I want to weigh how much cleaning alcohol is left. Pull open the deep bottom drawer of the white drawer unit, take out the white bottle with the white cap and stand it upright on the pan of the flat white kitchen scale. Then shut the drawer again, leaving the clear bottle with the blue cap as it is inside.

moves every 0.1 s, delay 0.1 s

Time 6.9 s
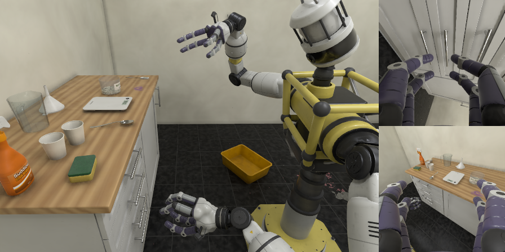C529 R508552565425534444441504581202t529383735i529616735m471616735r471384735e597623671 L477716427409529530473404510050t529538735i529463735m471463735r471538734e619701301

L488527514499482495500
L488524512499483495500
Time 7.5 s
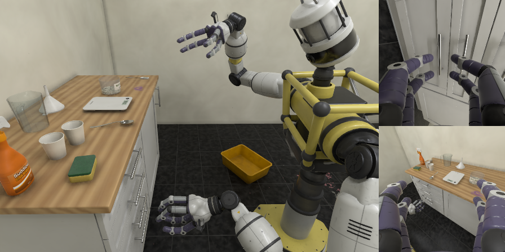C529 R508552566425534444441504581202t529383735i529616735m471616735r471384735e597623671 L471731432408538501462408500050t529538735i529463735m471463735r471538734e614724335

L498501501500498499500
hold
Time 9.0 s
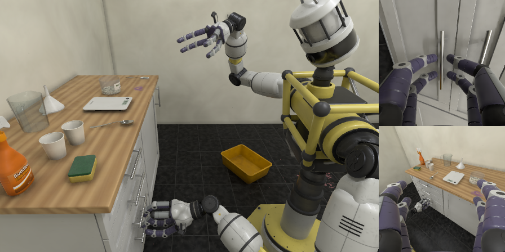C529 R508552565425534443441504581202t529383735i529616735m471616735r471384735e597623671 L448742434406534498466406500024t529524734i529475735m471475735r471528734e605726347

L491503500t500495500i500505500m500505500r500496500
L495502500t500495500i500505500m500505500r500496500
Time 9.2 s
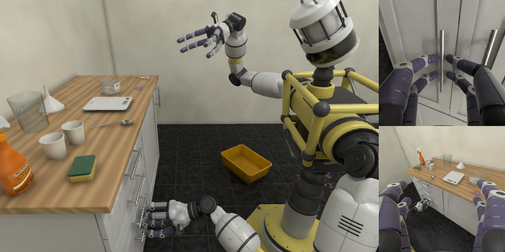C529 R508552566425534443441504581202t529383735i529616735m471616735r471384735e597623671 L446743435406534498466406500018t529521734i529478735m471478735r471526734e603726348

Lt500495500i500505500m500505500r500496500
Lt500495500i500505500m500505500r500496500
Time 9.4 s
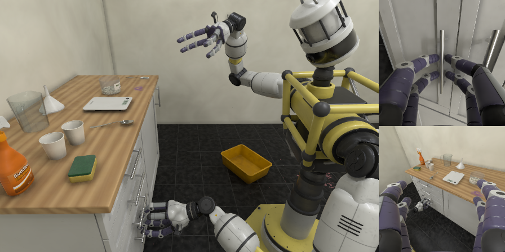C529 R508552566425534443441504581202t529383735i529616735m471616735r471384735e597623671 L445744435406534498466406500012t529518734i529481735m471481735r471523734e602725348

L500500500t500495500i500505500m500505500r500496500
Lt500495500i500505500m500505500r500496500
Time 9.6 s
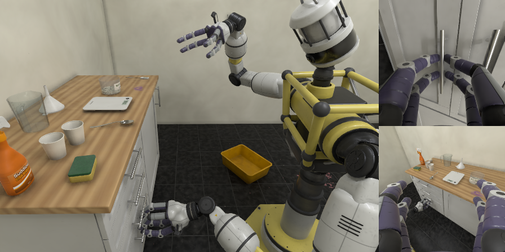C529 R508552566425534443441504581202t529383735i529616735m471616735r471384735e597623671 L445744435406534498466406500005t529515734i529484735m471484735r471521734e602725348

Lt500495500i500505500m500505500r500496500
Lt500500499i500505500m500505500r500496500
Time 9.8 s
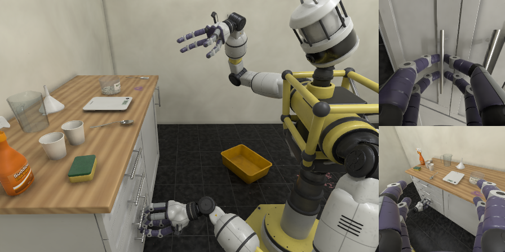C529 R508552566425534443441504581202t529383735i529616735m471616735r471384735e597623671 L445744435406534498466406500000t529512735i529487735m471487735r471519734e602725348

Lt500501500r500496501
Lm500501499r500496500
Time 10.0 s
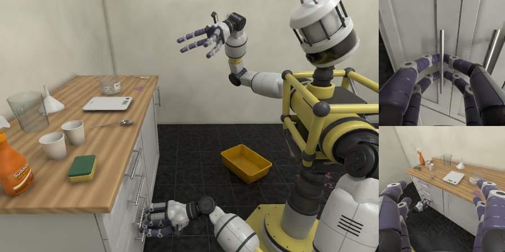C529 R508552566425534443441504581202t529383735i529616735m471616735r471384735e597623671 L445744435406534498466406500000t529513735i529488735m471489735r471516734e602725348

Lr500495500
Lr500494500
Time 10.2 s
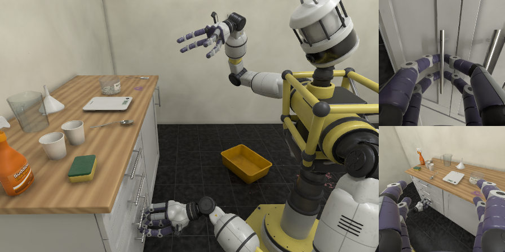C529 R508552566425534443441504581202t529383735i529616735m471616735r471384735e597623671 L445744435406534498466406500000t529514735i529489735m471489735r471514735e602725348

Lt500494497i500510496m500509497r500492497
Lt500483492i500525488m500525489r500479489
